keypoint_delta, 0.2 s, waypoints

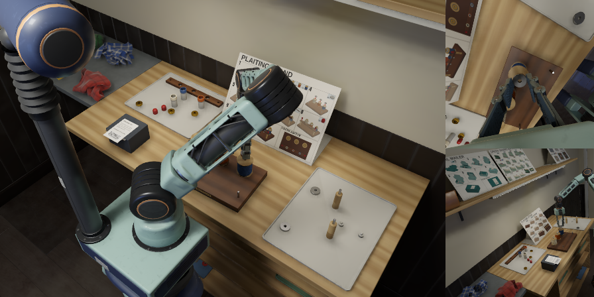R 67 954 954, 0 100 0, 7 0 -100, 33. Base. Camera 1103, -1 71 71, 100 1 0

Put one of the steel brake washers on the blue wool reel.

R501505503501500494500500505 B500500500
